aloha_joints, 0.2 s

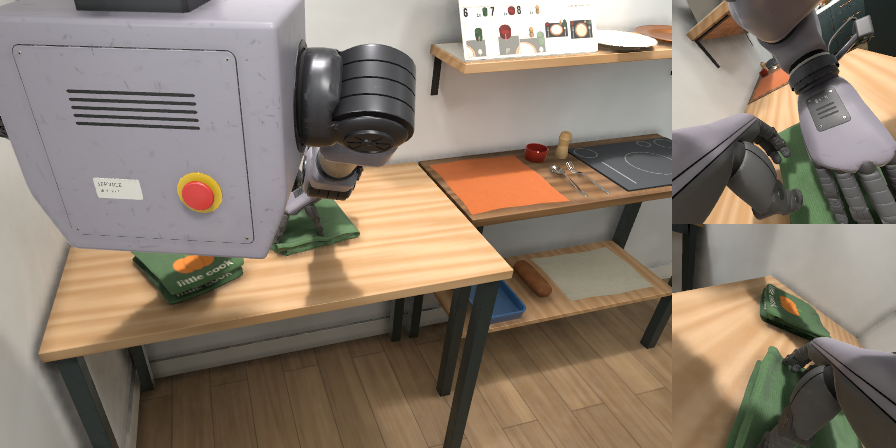R joints 43 -13 37 28 -89 -100, 530 -45 24, -5 1 -100, -31 95 2, 96, tips 16 -12 123, 26 106 124, 5 107 125, -16 107 122, -40 102 103. L joints 39 -17 52 20 -69 -48, 623 -3 88, -5 -10 -99, -57 82 -5, 43, tips 15 -18 124, 23 -75 125, 5 -76 125, -13 -76 122, -34 -76 110. Torso joints 538. Base. Camera -525 -231 756, 83 7 -55, 9 -100 1
[0.683, -0.298, 0.912, 0.347, -1.197, -0.844, 0.44, 0.015, -0.018, 0.124, 0.023, -0.075, 0.125, 0.005, -0.076, 0.125, -0.013, -0.076, 0.122, -0.034, -0.076, 0.110, 0.744, -0.219, 0.646, 0.494, -1.562, -1.752, 1.00, 0.016, -0.012, 0.123, 0.026, 0.106, 0.124, 0.005, 0.107, 0.125, -0.016, 0.107, 0.122, -0.040, 0.102, 0.103, 0.538, 0.000, 0.000, 0.000]

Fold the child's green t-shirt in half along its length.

[0.682, -0.298, 0.913, 0.347, -1.197, -0.844, 0.45, 0.015, -0.018, 0.124, 0.023, -0.076, 0.125, 0.005, -0.076, 0.125, -0.014, -0.076, 0.121, -0.034, -0.076, 0.110, 0.738, -0.225, 0.655, 0.490, -1.563, -1.747, 1.00, 0.015, -0.010, 0.124, 0.026, 0.106, 0.124, 0.005, 0.107, 0.125, -0.016, 0.107, 0.122, -0.040, 0.101, 0.104, 0.538, 0.000, 0.000, 0.000]
